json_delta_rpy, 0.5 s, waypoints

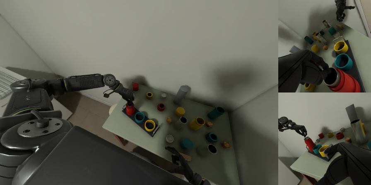R 199 -87 103, -17 92 -34, 98 18 0, 81, tips 13 -11 103, 20 89 104, 5 90 105, -8 34 55, -18 33 50. L 407 226 146, 1 -7 -100, -15 99 -7, 0, tips 13 -46 99, 20 -45 104, 3 -41 101, -8 -34 52, -17 -33 47. Base. Head 23 52. Camera 122 32 678, 57 24 -78, 39 -92 0

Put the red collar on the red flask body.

{"right": {"position": {"x": -0.8, "y": -0.7, "z": -0.3}, "rotation": {"roll": 0.0, "pitch": -0.1, "yaw": 0.0}, "thumb": {"thumb_x": -0.2, "thumb_y": 0.3, "thumb_z": 0.1}, "index": {"index_x": 0.1, "index_y": 0.0, "index_z": 0.0}, "middle": {"middle_x": 0.1, "middle_y": 0.0, "middle_z": 0.0}, "little": {"little_x": 0.3, "little_y": -0.4, "little_z": 0.4}}, "left": {"position": {"x": -0.5, "y": -0.2, "z": 32.2}, "rotation": {"roll": 4.1, "pitch": 0.5, "yaw": 0.0}, "grip": 0.04, "thumb": {"thumb_x": -0.4, "thumb_y": 14.9, "thumb_z": 5.8}, "index": {"index_x": 0.1, "index_y": -2.4, "index_z": 1.2}, "middle": {"middle_x": 2.3, "middle_y": -7.1, "middle_z": 4.8}, "ring": {"ring_x": 0.0, "ring_y": -0.5, "ring_z": 3.0}, "little": {"little_x": 0.0, "little_y": 0.0, "little_z": 2.4}}, "base": {"forward": 0.0, "left": -0.1, "turn_left": 0.0}}
